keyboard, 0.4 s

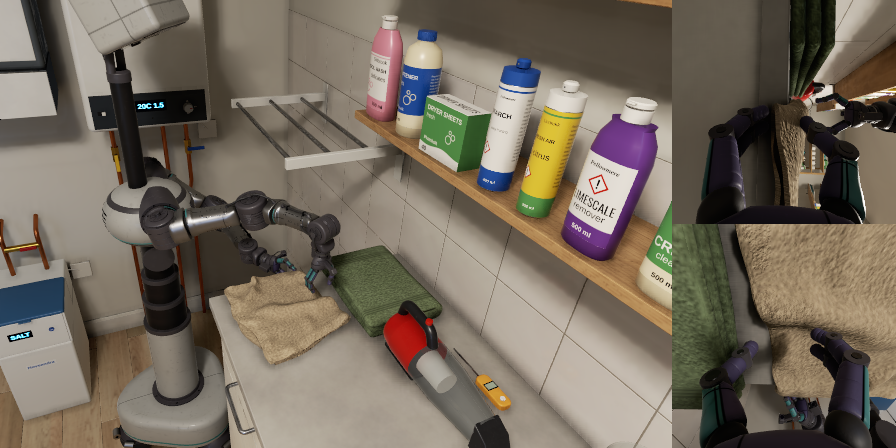R 5 776 980, -1 100 0, -84 -1 -55, 43, tips 0 -28 96, 8 27 97, -8 27 97. L -76 846 1116, 84 5 -54, -1 -99 -10, 25, tips 0 19 96, 8 -18 97, -8 -18 97. Camera 843, 3 51 86, 100 -6 0

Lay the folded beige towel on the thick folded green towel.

L> r3 x16 thumb 0 -6 0 index 0 5 0 middle 0 6 0
